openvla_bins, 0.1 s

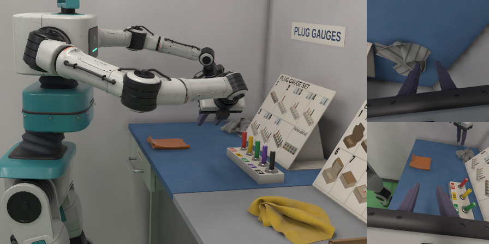R 79 -4 1598, -22 36 91, 97 -2 25, 46. L 167 -56 2191, 28 82 51, -71 -19 68, 42. Base. Camera 1350, 3 -97 -23

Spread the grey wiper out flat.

128 128 128 128 128 128 91 129 139 132 128 128 128 83 128 128 128
